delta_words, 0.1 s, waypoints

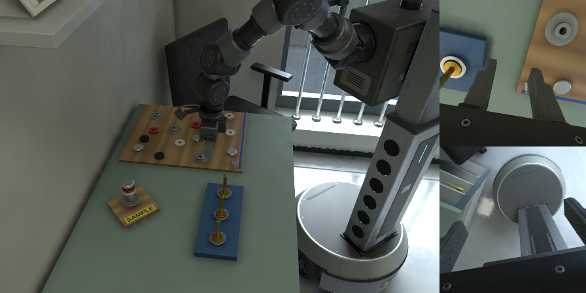R 419 541 1392, 0 100 0, 85 0 53, 110. L -10 726 864, 0 100 0, 12 0 99, 37. Base. Camera 1616, 2 64 77, 100 -2 0

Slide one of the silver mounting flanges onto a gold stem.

R right 1 L left 28 down 37 away 60 tipaway 0 B500500500
